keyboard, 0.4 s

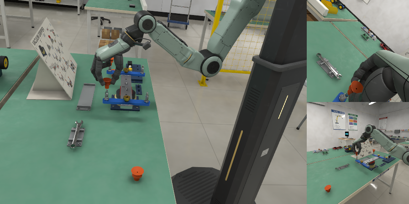R -129 450 951, -5 100 0, -95 -5 -30, 20, tips 19 33 149, 31 72 150, 8 72 149, -14 52 68. Base. Camera 1432, 6 48 87, 99 -11 0

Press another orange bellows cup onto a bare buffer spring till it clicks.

> a1 f8 i1 e1 j1 x15
